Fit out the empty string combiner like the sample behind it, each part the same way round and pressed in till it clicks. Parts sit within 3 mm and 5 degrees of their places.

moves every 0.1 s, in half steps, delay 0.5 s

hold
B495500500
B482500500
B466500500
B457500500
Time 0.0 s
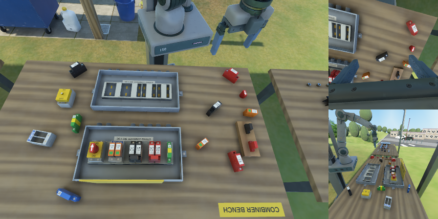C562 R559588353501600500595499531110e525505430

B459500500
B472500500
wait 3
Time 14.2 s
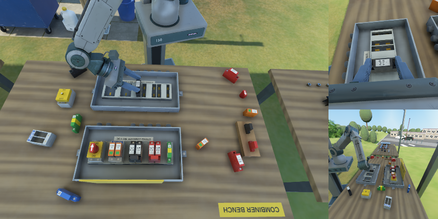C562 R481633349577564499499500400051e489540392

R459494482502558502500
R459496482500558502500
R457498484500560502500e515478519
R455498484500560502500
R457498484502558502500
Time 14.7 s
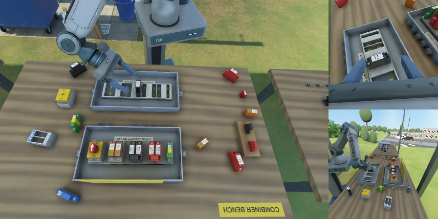C562 R473629345572564473465500406088e488533398

R455498486502558502500
R455500488502560502500
R453500488500560502500
R453500488500558500500
R454500490502558500500
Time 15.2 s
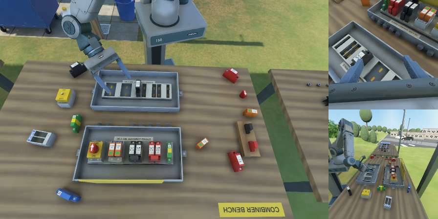C562 R462628341548565441423500437088e491527403

R454500490502560500500
R454500492502560502500e538496500
R454502494502560502500e540502492
R454504494502558500500e540506488
R454502496502558500500
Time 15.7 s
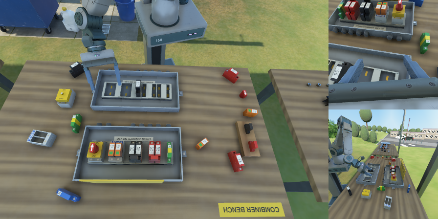C562 R450628338513566426401501484088e496523407

R454502496502560500500
R456502496502560500500
R456502498502560500500
R456502500502560500500e542536462
R458504500502560500500e534540461
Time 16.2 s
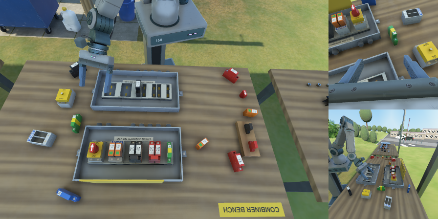C562 R438629337475568431407501536088e505524406

R458506500502558500500e513536465
R456506502500558500500e485526475
R454506504500558500500
R458506502500558500500e451524478
R464510503502552498500e445524480
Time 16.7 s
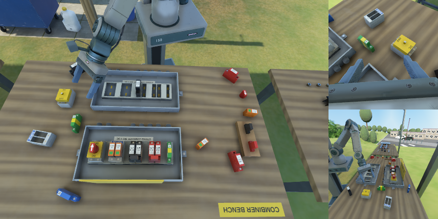C562 R427629336445570455438501578088e515530398

R470508503502542500500e451524482
R476508503500530500500e465520485
R484510503500518500500e476516489
R492508502500508500500
hold
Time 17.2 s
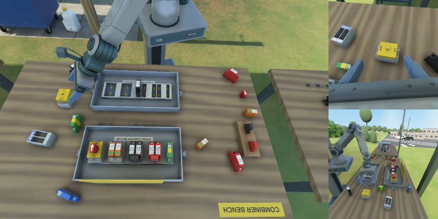C562 R416632337430571488484501599088e506537392

R500500500
hold
hold
hold
R490514498500498500500
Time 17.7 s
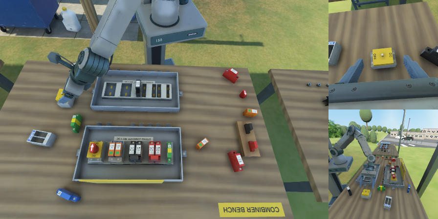C562 R412634337430571502503500600088e500540390

R480532499
R470550499500496500500
R468556497
R474548499
R482534499
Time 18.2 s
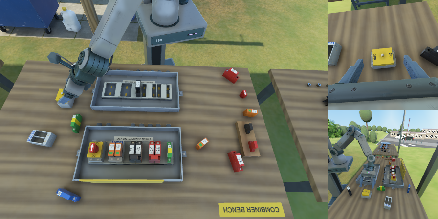C562 R411634337430571502503500600088e500541389

R492516500
hold
R500500500
R500500500500500500460
R500500500500500500460
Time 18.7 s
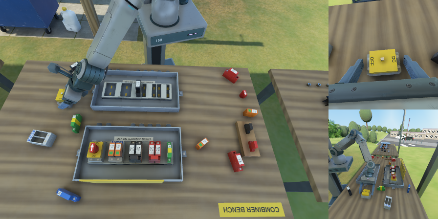C562 R405646337430571501501500600088e495549384

R500500500500500500460
R500500500500500500490
R500500500500500500490
R500500500500500500490
hold
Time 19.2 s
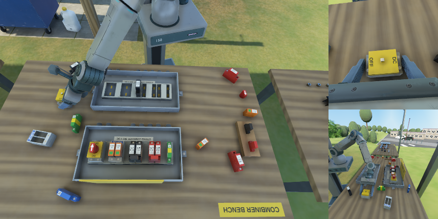C562 R404647337430571500501500600069e495550384

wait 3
R502486500500494500500
R504472500500488500500
R510464500500476500500
R516470499500464500500
R522474497500454500500
R526478499500448500500
R530482499500444498500
R532486501500442498500
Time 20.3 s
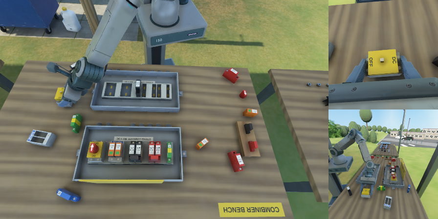C562 R405643337430571494492500600069e496545387

R532488501500440500500e542504494
R534488499500440500500e524504497
R532488499500442500500e500496504
R532490501500442500500
R532492503498440500500
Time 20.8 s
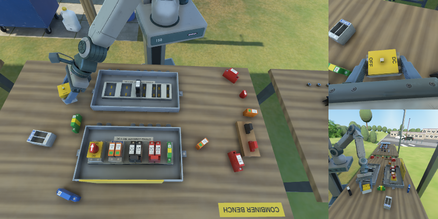C562 R411637336440571463449501586069e506539390

R536494503498440498500
R536494505500440498500
R536494505500440498500
R534494507500440500500
R534496509500440500500e460508500
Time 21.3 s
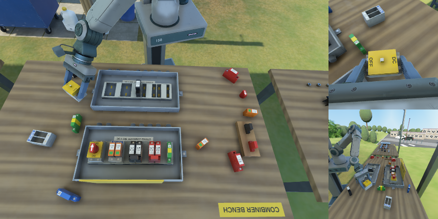C562 R420635336466571438412500548069e506538391

R536496509500440500500e462512496
R536496509500440498500e462516494
R534496511500442498500
R535500513500442500500
R535500513498440500500
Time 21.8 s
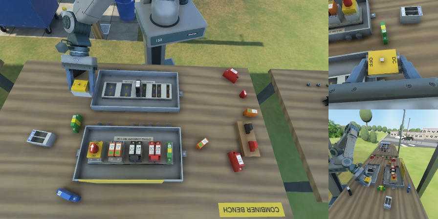C562 R429633338502571429400500497069e495537393

R533500513500440500500
R531500515500442498500e475528487
R531500517500442500500
R531504517500442500500
R529504515500444500500
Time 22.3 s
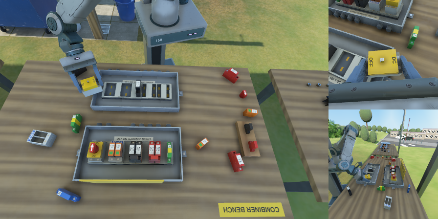C562 R438633341537570439415500447069e487541392

R527504515500448498500
R525504515500452500500
R521508513500456500500
R518508511500460500500e501526484
R514510511500466500500
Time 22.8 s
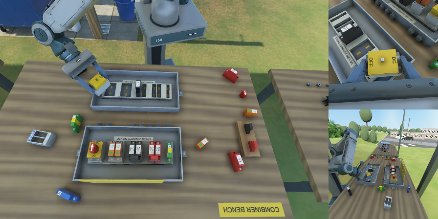C562 R446634344562570466452500412069e481548389

R512512509500470500500
R508516508500478500500
R506518504500486500500
hold
R502502502500498500500
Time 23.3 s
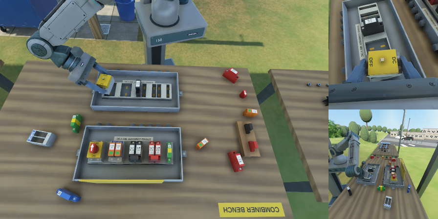C562 R451636348571570491488500401069e481553386

hold
R500500500
hold
R500504500500500498500
R498508500
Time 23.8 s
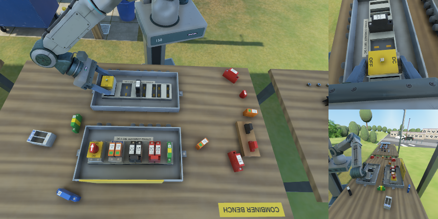C562 R453639349571570499500500400069e480556384

R496510500500498496500
R498510500
R498512500
R500512500
R500512500
R502514500
R500512500
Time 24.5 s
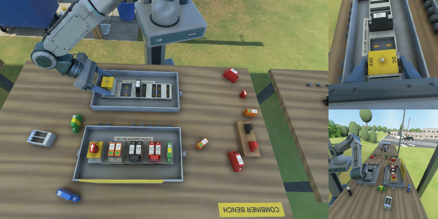C562 R452640349572569500501500400069e479558384

R500514500
R500518500
R502524500
R500526500
R498502498
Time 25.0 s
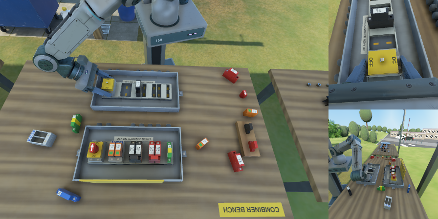C562 R452643349572569500500499400069e478560383

R500502498
hold
hold
hold
hold
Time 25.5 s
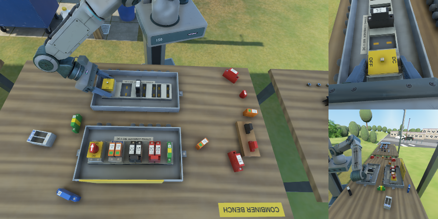C562 R452643349573569500501499400069e478560383

R500500500
hold
hold
hold
hold
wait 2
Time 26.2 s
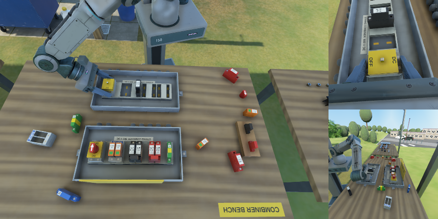C562 R452643349573569500501499400069e478559383

hold
hold
R500500500500500500510
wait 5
R494484500
R486464499500502500500
R470444489500512500500e479472523
R457436478500524498500e463468532
R444444462500540498500
R442458450500550496509
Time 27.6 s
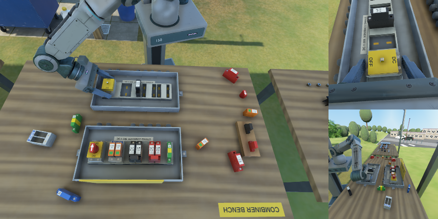C562 R452643349573569500501499400079e478559384

R442474442498558496500
R442482442498560496500
R442488442498560496500
R444494442498560496500
R444498442496560498500
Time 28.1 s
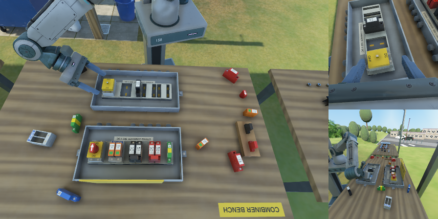C562 R442630343572568485480500402079e470554390

R444500442496560498500e506498498
R444502442496560498500e512500494
R442506442496560498500
R442506442496560500500
R442510444496560500500
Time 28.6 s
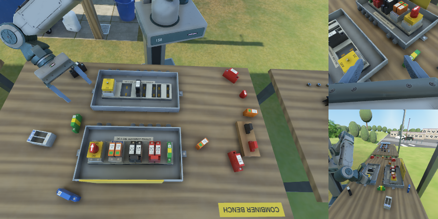C562 R427626329557565450434501425088e467552392

R442514444496560500500
R444516446496558500500
R448518450496552502500e525520477
R458520456496544502500
R471520467498530502500
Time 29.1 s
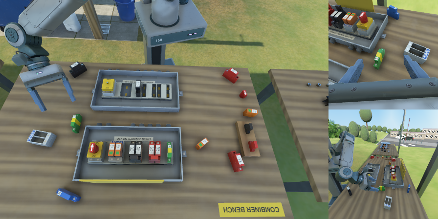C562 R412627314526562426405501468088e470553391

R483518477500518502500
R494512488500508502500
hold
hold
hold
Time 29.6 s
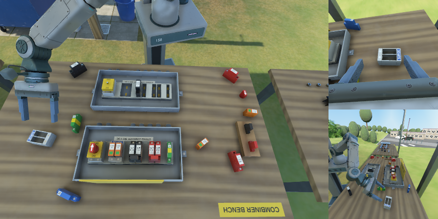C562 R399631302492560420401502512088e474557386

R496512488
R493526476
R491544466
R492548462
R495542468
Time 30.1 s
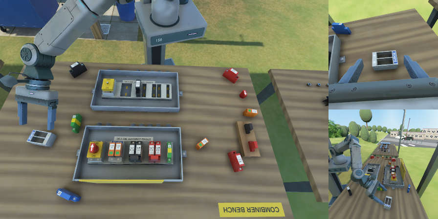C562 R398633300487560421401501517088e474559385

R495530480
R498514492
hold
hold
R502498500500500502460
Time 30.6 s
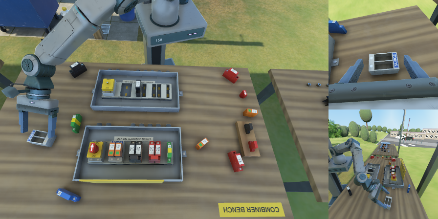C562 R396642293487560421401501517088e470570383

R500498500500500502460
R500500500500500500460
R498500500500500500490
R500500500500500500490
R500500500500500500490
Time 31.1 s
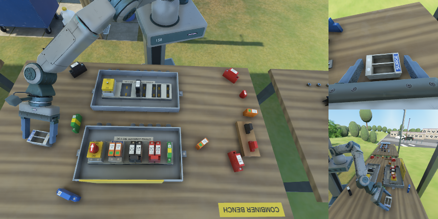C562 R396645291487560421401501517088e469572382

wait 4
R502482502
R508460506500504500500e522470501
R525436519500514500500e554434502
R546428536500526500500e584406507
R562430549500538500500e607392516
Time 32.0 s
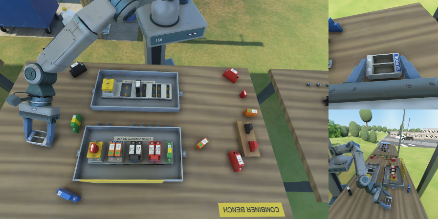C562 R396645291487560421401500517069e469572382

R573442561500544500500e619398525
R579454565500548500500e623412529
R581462569502548500500e625430533
R583472571502550500500
R583478573502550500500
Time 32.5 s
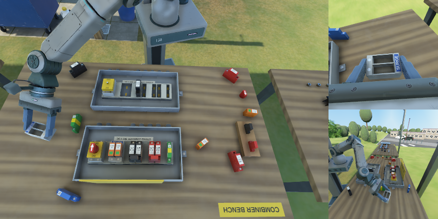C562 R403631297474559424405501533069e484554384

R585482573500552500500
R585488575500552500500
R587494574502552500500
R585500575502550500500e582486543
R585508573500550500500e564488539
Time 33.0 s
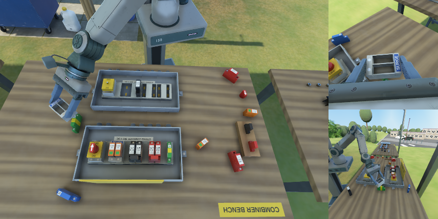C562 R424621314446560441427501568069e516538392

R585518573500550500500e547490534
R585534571500550500500e539500522
R581548567502546500500e526508509
R564562553502536500500e518520491
R546568536502526500500e505526478
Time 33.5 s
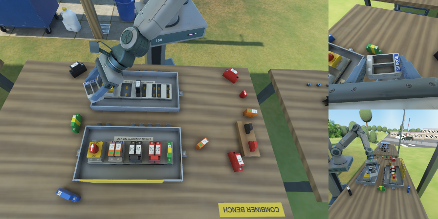C562 R446620333426561470463501593069e541535401

R523558519500514500500e501526474
R508542508500506500500e501522480
R502522502
hold
hold
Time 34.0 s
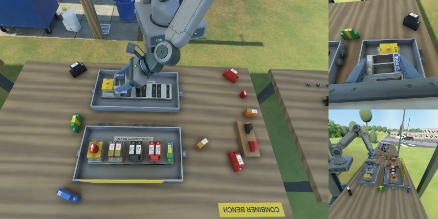C562 R464633348421561498497500600069e548538402

hold
R500500502
R498500504
R496504504500502500500
R496508502
R498512500
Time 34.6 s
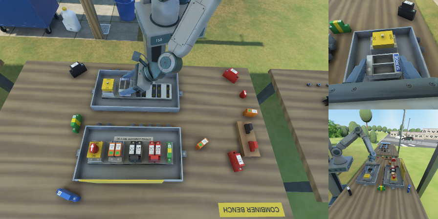C562 R465639349421561500500500600069e548541400

R500512500
R502512502
R500512500
R500512500
R500514500
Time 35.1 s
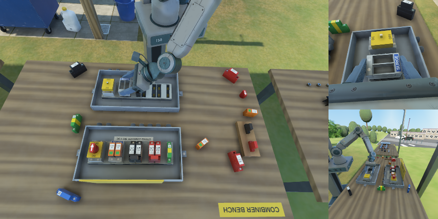C562 R464640350421561501501500600069e548542399

R500518500
R500522500
R500526500
R500532500
R500502498
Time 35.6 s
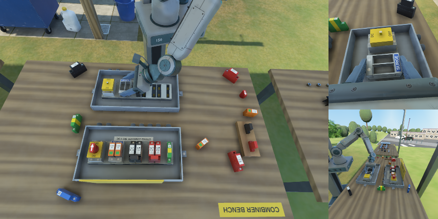C562 R464642350420560500501500600069e549543398

hold
hold
hold
hold
R500502500500500498500
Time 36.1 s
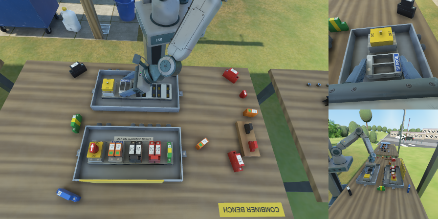C562 R464642350420560500500500600069e549544398

R500500500500500500500
hold
hold
hold
R500500500500500500510
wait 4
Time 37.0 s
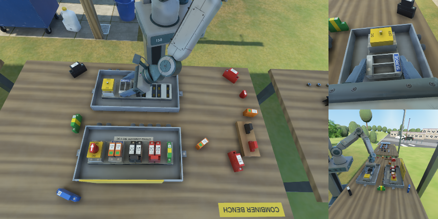C562 R464642350420560500500500600069e549544398

hold
R506486500500500498500
R512470502
R506458506500504498500
R492456510500512498500
R461458518500524498500e450470502
R431462525500534498481e427474487
R407470532500542498500e407482476
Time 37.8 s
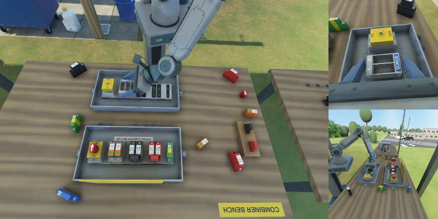C562 R465640349420560500500500600079e548541400

R397476534498546496500e397488472
R395484538498548496500e391496472
R395488538498546496500e387502475
R395494536498544496500e389512477
R395498536498544498500e389518481
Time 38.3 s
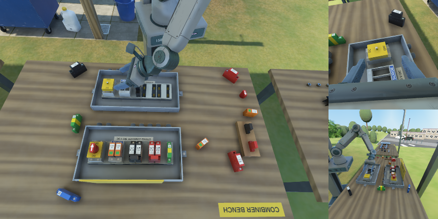C562 R457630354423562515519500598061e534534399

R407506534498538498500e399522486
R423510531498530498500e412520492
R449514522498518498500e442516496
R469512515500510500500e468512495
R488510508
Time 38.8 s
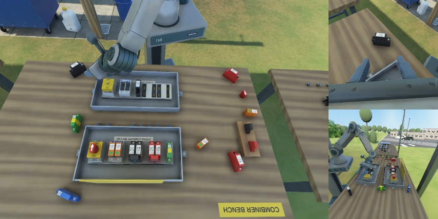C562 R430627363437565543556500583060e506535393

hold
R500500500
hold
R498502500
R492512506500498500500
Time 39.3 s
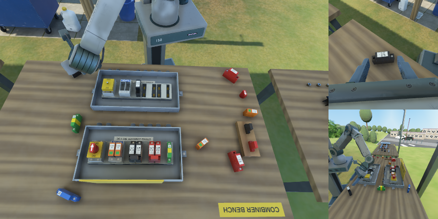C562 R415629369448566554572500570060e492539392

R485524513500496500500
R477540519500496500500
R473546523500496500500
R477540521
R485526515
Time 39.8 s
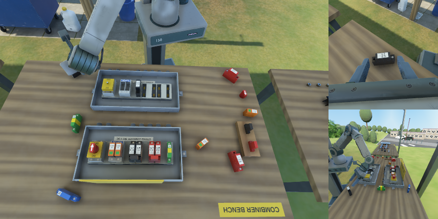C562 R415630369447566554571500570060e492539392

R494514506
hold
R500500500
R500498500500500500460
R500500500500500500460
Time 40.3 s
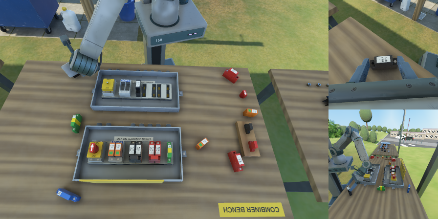C562 R409639374446566552570500572060e489543390

R500500500500500500460
R500500500500500500490
R500500500500500500490
R500500500500500500490
hold
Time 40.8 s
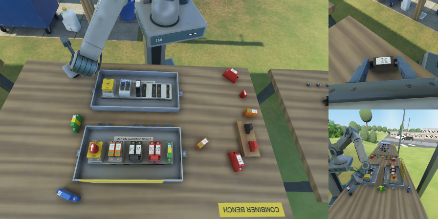C562 R409640375446566552569500572041e488543389

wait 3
R502484500
R508464498500496500500
R530442491498490500500
R553430484500486500500
R575426477500480500500
R589430472500476500500
R597438470500472500500
R603446466500472500500
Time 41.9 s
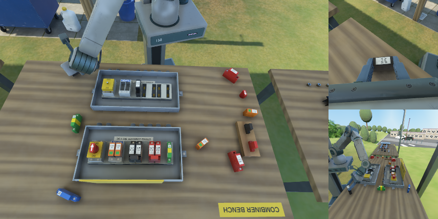C562 R411634374444566550567500574041e491539392

R605454466502470500500
R607460466502470500500
R609468466500470500500
R609474464500470500500
R611484461500468500500
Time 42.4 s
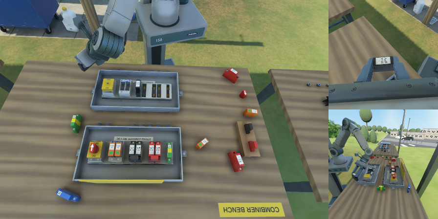C562 R433617367435566537549501587041e506524405

R613496461500468500500
R611514463500470500500
R603534466500472500500
R583558473500476500500
R559576480500482500500
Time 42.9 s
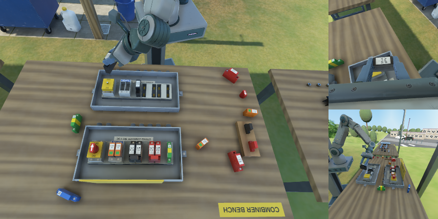C562 R461609357427566518524500597041e517517415

R532584489
R514580495
R502560500
R500538500500498498500
R500518500
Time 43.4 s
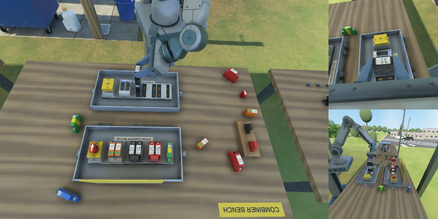C562 R485620350424565501501500600041e527520413

hold
hold
R498498502
hold
R496500502500502502500
